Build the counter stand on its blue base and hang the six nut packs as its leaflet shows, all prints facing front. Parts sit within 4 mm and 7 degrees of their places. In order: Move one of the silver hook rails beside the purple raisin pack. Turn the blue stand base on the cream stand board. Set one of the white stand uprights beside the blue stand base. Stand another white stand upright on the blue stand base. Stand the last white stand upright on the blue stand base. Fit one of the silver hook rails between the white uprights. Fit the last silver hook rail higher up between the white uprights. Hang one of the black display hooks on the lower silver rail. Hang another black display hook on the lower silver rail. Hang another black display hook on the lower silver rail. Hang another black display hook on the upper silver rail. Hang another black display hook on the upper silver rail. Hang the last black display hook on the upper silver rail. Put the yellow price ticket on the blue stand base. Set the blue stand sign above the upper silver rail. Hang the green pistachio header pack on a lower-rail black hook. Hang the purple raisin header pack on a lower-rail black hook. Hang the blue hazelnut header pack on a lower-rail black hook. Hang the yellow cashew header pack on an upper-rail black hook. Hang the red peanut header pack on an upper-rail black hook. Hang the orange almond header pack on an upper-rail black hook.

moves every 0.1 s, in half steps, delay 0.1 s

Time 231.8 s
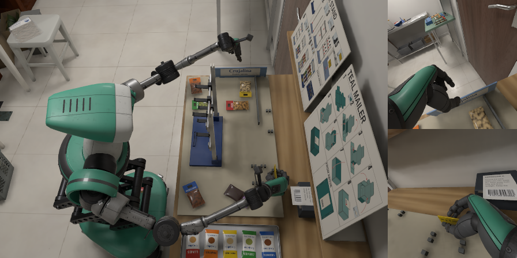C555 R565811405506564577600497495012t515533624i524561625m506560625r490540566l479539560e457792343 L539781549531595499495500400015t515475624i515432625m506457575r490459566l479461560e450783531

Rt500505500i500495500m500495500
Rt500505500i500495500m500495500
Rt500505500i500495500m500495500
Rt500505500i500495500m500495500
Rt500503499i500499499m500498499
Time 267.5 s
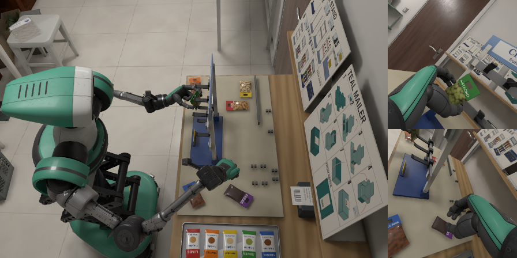C555 R510778386501600501557499582013t515533624i523561625m506561625r490541566l479539559e431770334 L484777479589498455457524413052t514492624i524426625m506426625r490458556l478458551e364810526

L479530476485468506500
L481530476483468507500
L484532474483468507500
L489530474483470505500
L496528476483470505500
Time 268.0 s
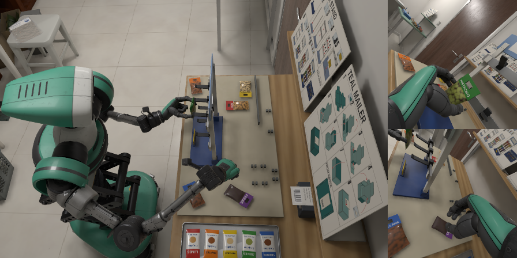C555 R510778386501600501557499582013t515533624i523561625m506561625r490541566l479539559e431770334 L480785474598498481482509402052t514492624i524426625m506426625r490458556l478458551e363822502

L509522481486476504500e534518442
L518514486490484502500e547510473
L515506494494492502500e534504492
L506502498
L500500500500500500500
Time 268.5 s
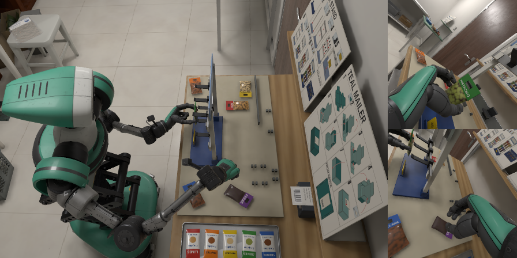C555 R510778386501600501557499582013t515533624i523561625m506561625r490541566l479539559e431770334 L482789471600500495495501400052t514492624i524426625m506426625r490458556l478458551e371825493

hold
L501498502
L507500510499500498500
L514502518498498496500
L523502512e523498512
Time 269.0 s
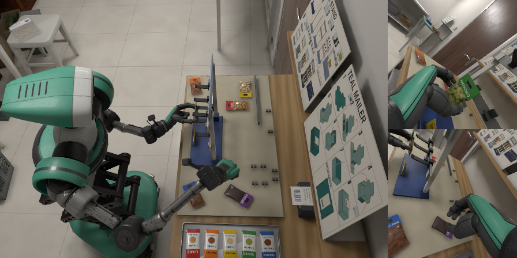C555 R510778386501600501557499582013t515533624i523561625m506561625r490541566l479539559e431770334 L484789473600499496496500400052t514492624i524426625m506426625r490458556l478458551e372824494

L528504503e533498512
L530504500e538498512
L531506497e535500505
L527508497
L519508498
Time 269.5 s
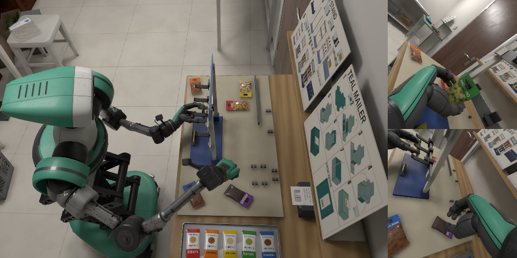C555 R510778386501600501557499582013t515533624i523561625m506561625r490541566l479539559e431770334 L492791473600498496496500400052t514492624i524426625m506426625r490458556l478458551e380824496

L509504500
L503502501
hold
hold
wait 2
L497500499
